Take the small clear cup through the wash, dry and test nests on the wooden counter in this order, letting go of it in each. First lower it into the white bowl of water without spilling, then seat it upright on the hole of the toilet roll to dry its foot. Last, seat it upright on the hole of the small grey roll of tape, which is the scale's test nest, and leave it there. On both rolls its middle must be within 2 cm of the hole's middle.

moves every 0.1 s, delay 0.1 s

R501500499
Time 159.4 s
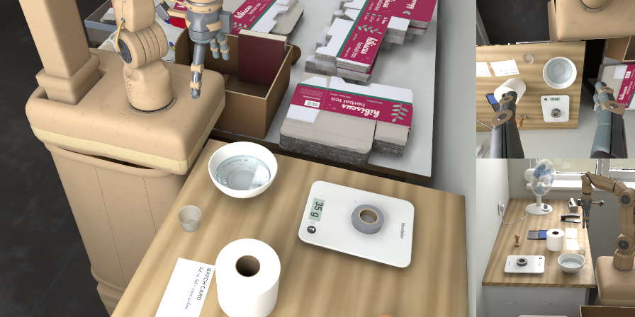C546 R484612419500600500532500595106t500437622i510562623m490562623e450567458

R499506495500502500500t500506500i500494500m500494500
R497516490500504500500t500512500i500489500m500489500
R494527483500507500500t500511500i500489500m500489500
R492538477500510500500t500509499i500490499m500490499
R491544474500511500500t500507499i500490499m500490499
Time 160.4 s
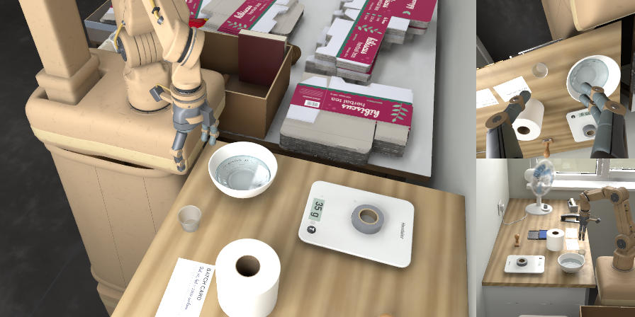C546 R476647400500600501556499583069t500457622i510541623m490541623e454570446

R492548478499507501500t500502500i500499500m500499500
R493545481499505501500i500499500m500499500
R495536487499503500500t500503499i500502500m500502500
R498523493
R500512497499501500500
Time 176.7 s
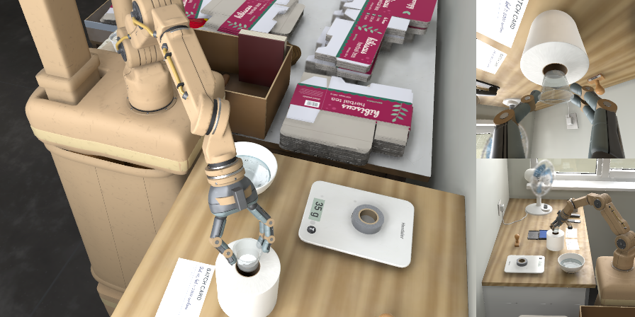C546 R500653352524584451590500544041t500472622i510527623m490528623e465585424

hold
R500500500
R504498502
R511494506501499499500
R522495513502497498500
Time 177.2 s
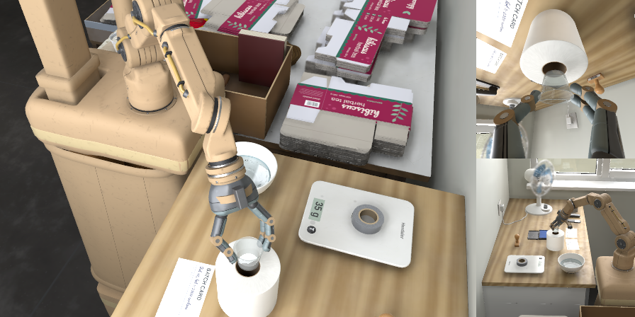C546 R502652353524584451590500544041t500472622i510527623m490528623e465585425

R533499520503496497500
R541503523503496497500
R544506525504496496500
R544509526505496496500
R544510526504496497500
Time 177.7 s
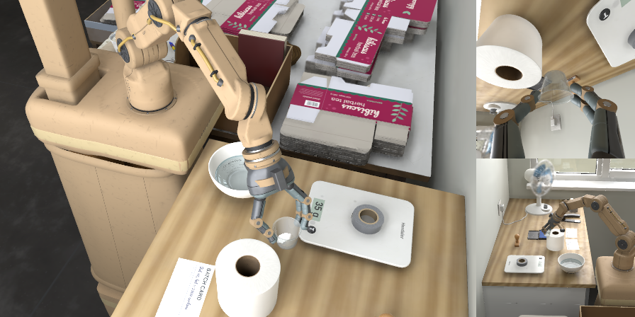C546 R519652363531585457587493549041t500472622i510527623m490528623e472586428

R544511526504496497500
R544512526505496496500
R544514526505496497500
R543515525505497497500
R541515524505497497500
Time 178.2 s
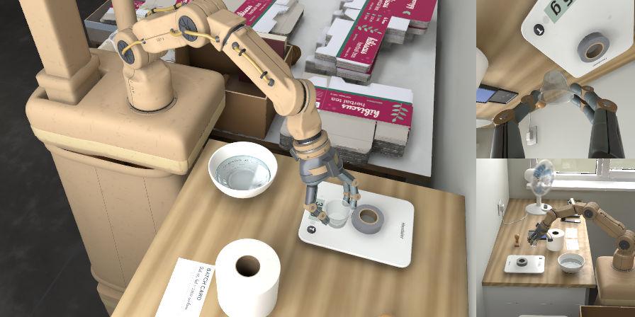C546 R544658377538586466583485554041t500472622i510527623m490528623e483595430

R537515521505497498500
R528514515504498498500
R517511509
R508507504
hold
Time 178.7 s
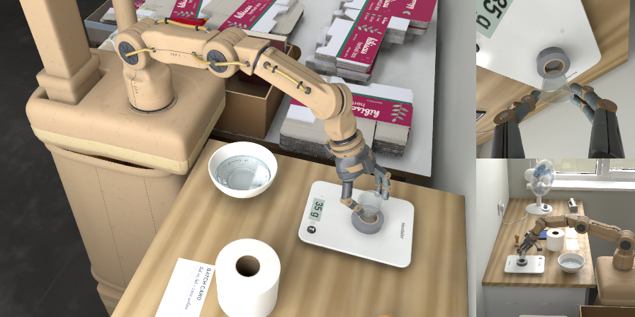C546 R561666387542587473580478556041t500472622i510527623m490528623e493611432

hold
hold
hold
hold
R499501499
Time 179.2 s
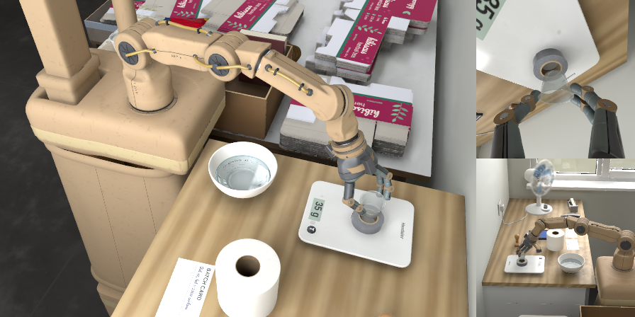C546 R562667388542587473580478556041t500472622i510527623m490528623e493612432

hold
hold
hold
hold
hold
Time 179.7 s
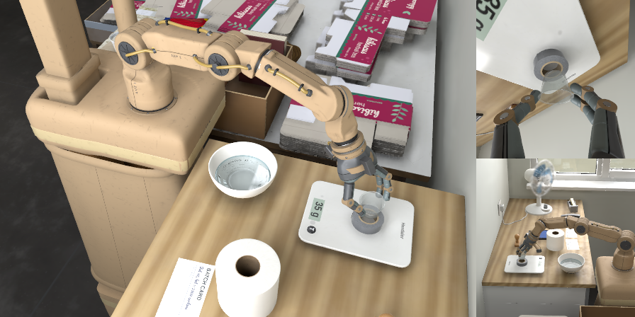C546 R561667388542587473580478556041t500472622i510527623m490528623e493612432

hold
hold
hold
R500504499
R500507499
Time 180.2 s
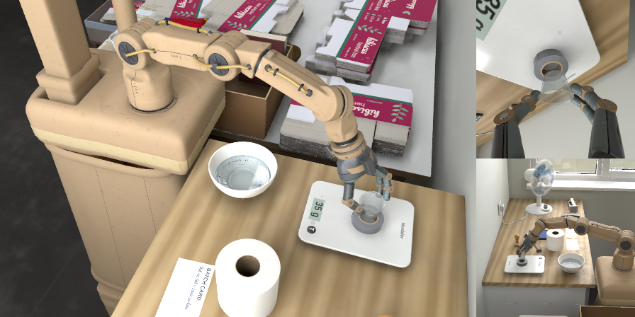C546 R561667388542587473580478556041t500472622i510527623m490528623e493612432

R500507499
R500506499
R499504499
R499503499500499500500
R499502498497493501500
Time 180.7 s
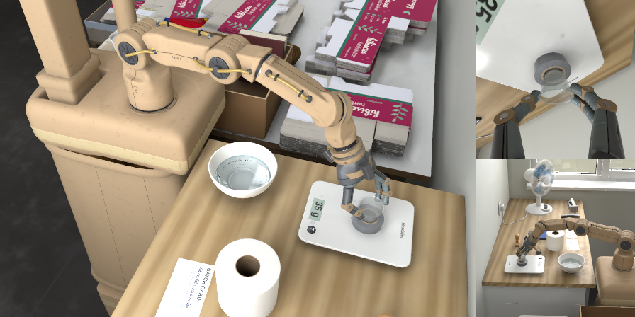C546 R561670388542587473580478556041t500472622i510527623m490528623e493614432

R499501498494487503500
R500500499493484505500
R501500500492483505500
R501501501491483504500
R501501501492484504500
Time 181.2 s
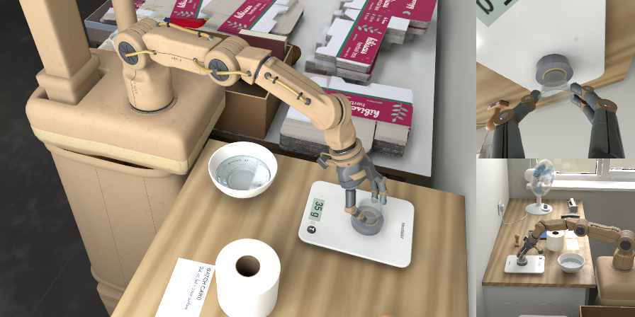C546 R562671387543586474563491577041t500472622i510527623m490528623e493614431

R500501500496490503500
Rt500505499i500497500m500496499
Rt500501500i500499500m500499500
R500501499500500500500t500499500i500501500m500501500
Rt500498500i500501500m500501500
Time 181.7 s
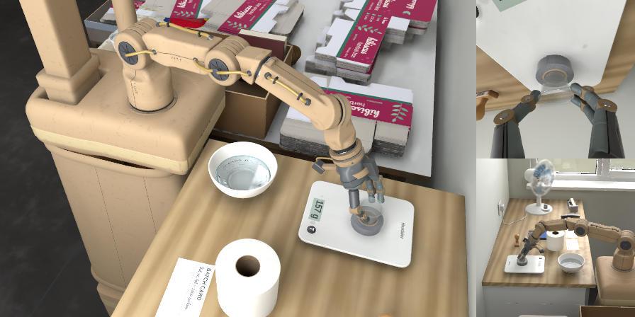C546 R562671388543586475554498584042t500471622i510527623m490528623e493615431

Rt500498500i500502500m500502500
Rt500498500i500503500m500503500
Rt500494500i500506500m500506500
Rt500491500i500510500m500509500
Ri500508500
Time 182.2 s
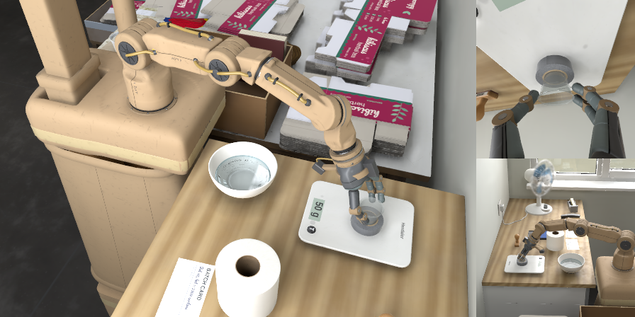C546 R562671388543586474554498584048t500468622i510530623m490531623e493615431

hold
hold
hold
hold
hold
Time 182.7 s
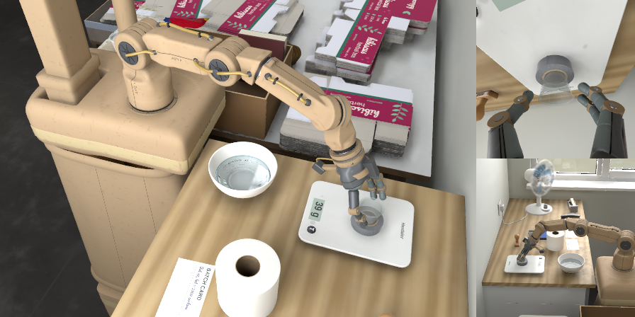C546 R562671388543586474554498584063t500461622i510538623m490538623e493615431

R496491502t500495500i500506500m500505500
R492480504t500489500i500511500m500511500
R487468506
R484459508
R483457509
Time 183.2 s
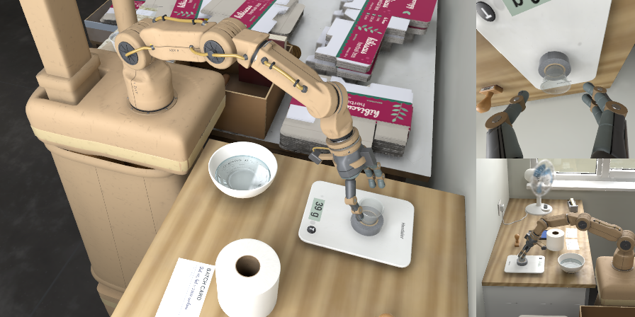C546 R558661390544586474554498584082t500451622i510548623m490548623e489598434

R484460509
R488471506
R492483503
R497492500
hold
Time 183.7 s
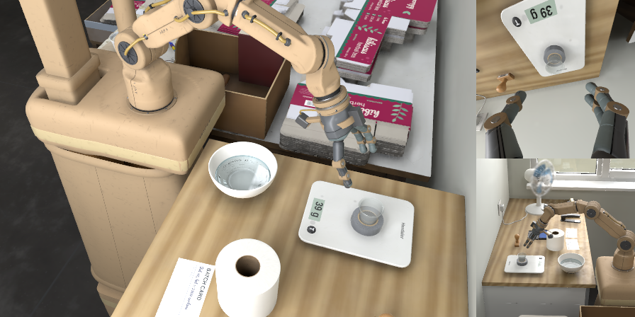C546 R552645394544586474554498584084t500450622i510549623m490549623e483588438

R500500499
hold
hold
hold
hold
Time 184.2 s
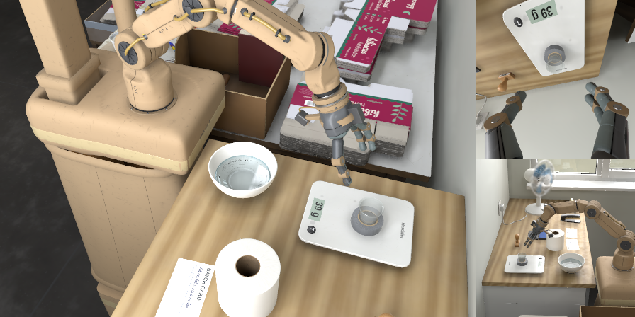C546 R551644394543586474554498584085t500450622i510549623m490549623e483588438

hold
hold
hold
hold
hold
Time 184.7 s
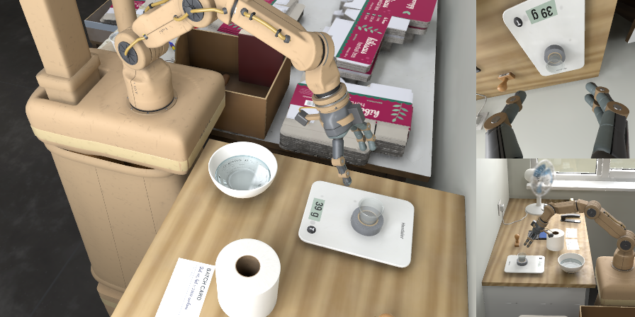C546 R551644394543586474554498584085t500450622i510549623m490549623e483588438

hold
hold
hold
hold
hold
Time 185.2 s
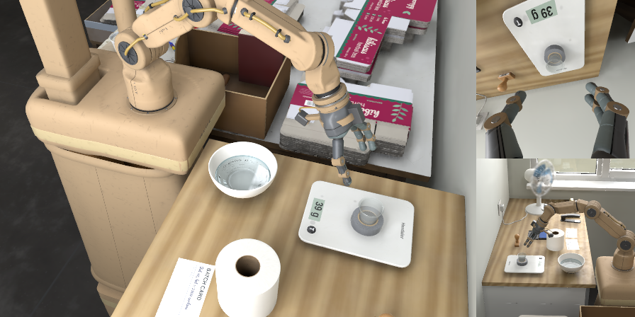C546 R551644394543586474554498584085t500450622i510549623m490549623e483588438

done
